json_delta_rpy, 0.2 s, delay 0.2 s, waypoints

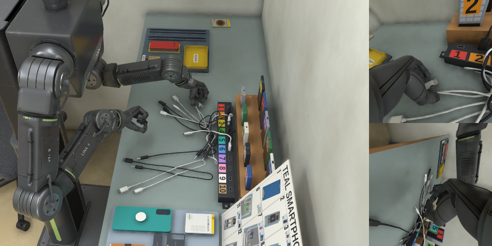R 271 -1 76, 79 5 -61, -7 100 -2, 0, tips 14 33 90, 16 42 91, 5 37 57, -8 35 50, -18 33 46. L 429 200 12, 20 -31 -93, -58 -80 14, 12, tips 14 -22 90, 14 -56 92, 5 -37 62, -9 -33 55, -18 -33 50. Base. Camera 492 -991 1109, -7 70 -71, 99 11 0

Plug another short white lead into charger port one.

{"right": {"position": {"x": 0.5, "y": 0.2, "z": -0.2}, "thumb": {"thumb_x": 0.3, "thumb_y": 1.3, "thumb_z": -0.9}, "index": {"index_x": 0.7, "index_y": -1.9, "index_z": -1.5}, "middle": {"middle_x": 0.0, "middle_y": -0.1, "middle_z": -1.5}, "ring": {"ring_x": 0.0, "ring_y": 0.1, "ring_z": -0.3}, "little": {"little_x": 0.3, "little_y": 0.5, "little_z": -0.9}}, "left": {"position": {"x": -0.4, "y": -0.2, "z": -13.3}, "rotation": {"roll": 0.2, "pitch": -0.1, "yaw": -0.5}, "grip": 0.16, "thumb": {"thumb_x": 0.0, "thumb_y": 1.0, "thumb_z": -0.2}, "index": {"index_x": -0.2, "index_y": -1.5, "index_z": -0.2}, "middle": {"middle_x": 0.0, "middle_y": 0.7, "middle_z": -1.4}, "ring": {"ring_x": 0.0, "ring_y": 0.1, "ring_z": 0.1}, "little": {"little_x": 0.2, "little_y": 0.0, "little_z": 0.0}}, "base": {"forward": 0.2, "left": 0.5, "turn_left": 0.0}}
